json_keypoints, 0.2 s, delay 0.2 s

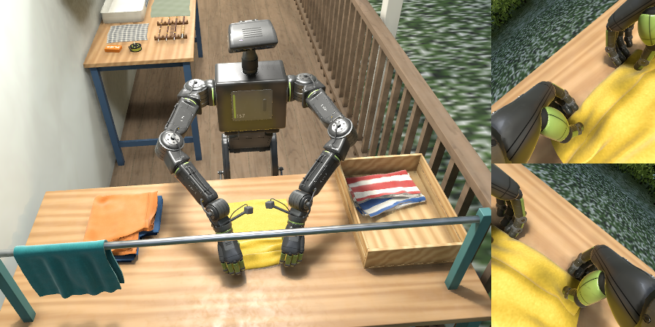R 649 -88 823, -10 14 -99, 98 19 -7, 24, tips 15 27 124, 21 66 125, 4 67 125, -13 67 121, -28 69 109. L 631 71 824, -10 -14 -98, -98 20 7, 23, tips 15 -28 125, 21 -66 125, 4 -66 125, -12 -67 121, -27 -69 109. Base. Camera 1586 -81 2119, -75 2 -66, 6 100 -3
{"right": {"points": [660.7, -104.8, 941.2, 627.6, -92.3, 824.4, 670.9, -83.9, 821.4], "thumb": [15.2, 27.2, 124.3], "index": [21.0, 66.2, 125.3], "middle": [4.3, 66.6, 125.4], "ring": [-12.8, 67.1, 121.3], "little": [-27.5, 69.0, 109.2]}, "left": {"points": [643.1, 87.7, 942.0, 609.5, 75.3, 825.4, 651.9, 66.8, 822.2], "thumb": [15.2, -27.7, 124.6], "index": [20.7, -65.6, 125.2], "middle": [4.3, -66.4, 125.4], "ring": [-12.2, -66.7, 121.2], "little": [-27.4, -69.1, 109.4]}, "base": [0.0, 0.0, 0.000]}

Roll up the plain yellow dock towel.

{"right": {"points": [661.1, -105.0, 938.3, 628.2, -92.5, 821.5, 670.9, -84.1, 818.5], "thumb": [15.4, 28.6, 124.3], "index": [20.6, 66.2, 125.4], "middle": [3.5, 65.9, 125.3], "ring": [-12.9, 64.1, 121.3], "little": [-27.5, 66.0, 109.2]}, "left": {"points": [643.2, 87.9, 938.7, 610.0, 75.5, 822.1, 651.9, 67.1, 818.9], "thumb": [15.3, -29.6, 124.1], "index": [20.7, -65.8, 125.2], "middle": [4.3, -65.5, 124.9], "ring": [-12.2, -63.8, 121.2], "little": [-27.4, -66.1, 109.4]}, "base": [0.1, 0.0, 0.000]}
